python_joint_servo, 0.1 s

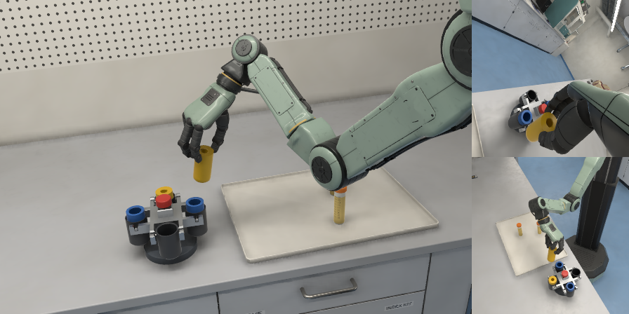R joints 16 38 89 43 -110 -79, 699 -36 1157, 26 -1 -96, 18 98 3, 37, tips 20 27 149, 31 82 150, 8 83 150, -13 52 68. Torso joints 786. Base. Camera -63 707 1686, 59 -66 -46, -77 -63 -7
arm.servo_j([0.275, 0.667, 1.549, 0.754, -1.912, -1.381])
arm.gripper.move(0.037)
arm.move_thumb(0.020, 0.027, 0.149)
arm.move_index(0.031, 0.082, 0.150)
arm.move_middle(0.008, 0.083, 0.150)
arm.move_ring(-0.013, 0.052, 0.068)
torso.move(0.786)
base.move(0.000, 0.000, 0.000)

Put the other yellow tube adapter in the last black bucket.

arm.servo_j([0.189, 0.703, 1.491, 0.764, -1.944, -1.432])
arm.gripper.move(0.022)
arm.move_thumb(0.022, 0.047, 0.144)
arm.move_index(0.029, 0.071, 0.147)
arm.move_middle(0.008, 0.075, 0.147)
